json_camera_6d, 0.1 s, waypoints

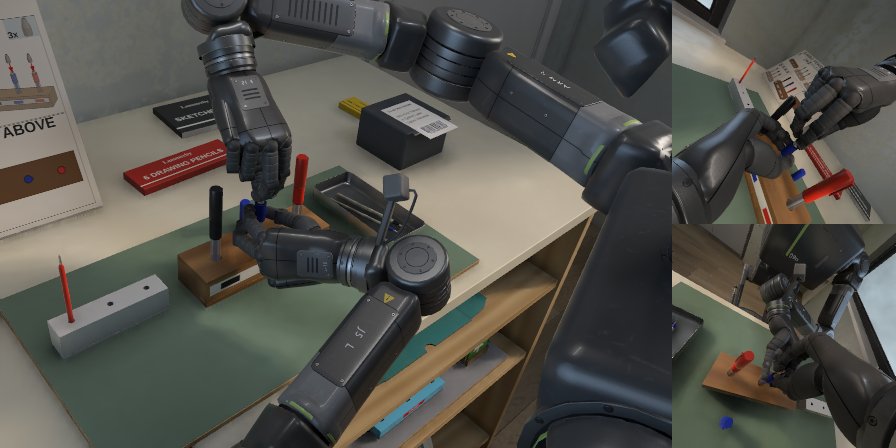R -92 -47 782, -12 79 60, 55 56 -63, 1, tips 16 39 124, 25 56 126, 6 54 125, -10 42 56, -22 41 51. L -95 -11 804, -49 -40 77, 87 -21 45, 8, tips 14 -35 124, 24 -57 125, 6 -59 125, -10 -43 56, -22 -42 51. Base. Camera 1376, 12 -79 -60
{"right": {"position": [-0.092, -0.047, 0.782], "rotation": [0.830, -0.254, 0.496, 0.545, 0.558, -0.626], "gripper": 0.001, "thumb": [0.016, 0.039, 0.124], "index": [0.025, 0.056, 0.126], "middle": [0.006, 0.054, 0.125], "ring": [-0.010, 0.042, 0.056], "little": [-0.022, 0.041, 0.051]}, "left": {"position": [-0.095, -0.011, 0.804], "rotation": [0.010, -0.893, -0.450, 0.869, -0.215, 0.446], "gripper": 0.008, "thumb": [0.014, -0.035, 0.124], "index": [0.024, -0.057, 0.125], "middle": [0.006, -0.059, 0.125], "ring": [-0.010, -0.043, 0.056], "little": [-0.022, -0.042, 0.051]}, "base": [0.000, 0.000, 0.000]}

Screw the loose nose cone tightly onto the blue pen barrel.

{"right": {"position": [-0.094, -0.046, 0.782], "rotation": [0.833, -0.254, 0.492, 0.541, 0.560, -0.628], "gripper": 0.000, "thumb": [0.016, 0.048, 0.121], "index": [0.023, 0.049, 0.123], "middle": [0.006, 0.051, 0.123], "ring": [-0.010, 0.042, 0.056], "little": [-0.021, 0.041, 0.051]}, "left": {"position": [-0.095, -0.011, 0.804], "rotation": [0.015, -0.894, -0.448, 0.868, -0.211, 0.450], "gripper": 0.000, "thumb": [0.017, -0.053, 0.118], "index": [0.022, -0.048, 0.122], "middle": [0.006, -0.051, 0.121], "ring": [-0.011, -0.043, 0.056], "little": [-0.021, -0.041, 0.051]}, "base": [0.000, -0.001, 0.001]}
